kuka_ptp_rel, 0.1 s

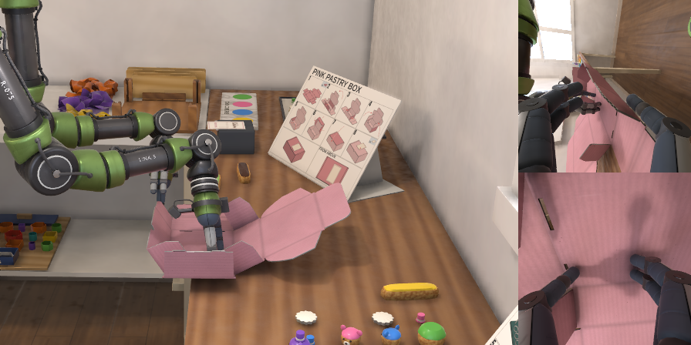R joints -31 15 77 -38 -104 -62, 525 -35 881, 15 3 -99, -3 100 3, 70, tips 0 -44 145, 12 43 147, -12 43 147. L joints 26 -7 95 30 -101 -112, 383 175 917, 2 -95 -30, -1 30 -95, 60, tips 0 39 145, 12 -38 146, -12 -38 146. Torso joints 737. Base. Camera 556 -1640 1690, 4 93 -36, 100 -3 3

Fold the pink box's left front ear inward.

R: GRIP(74.8)
R: SET_index({index_x 0.0, index_y 1.2, index_z -0.8})
L: GRIP(61.0)
